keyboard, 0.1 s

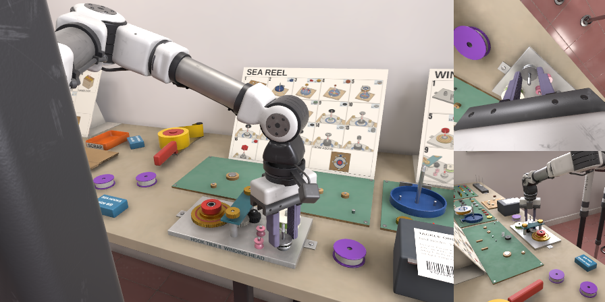R 85 377 495, 1 100 0, -87 0 -49, 32. Base. Camera 411, -2 38 92, 100 5 0

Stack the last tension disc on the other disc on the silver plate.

> x32
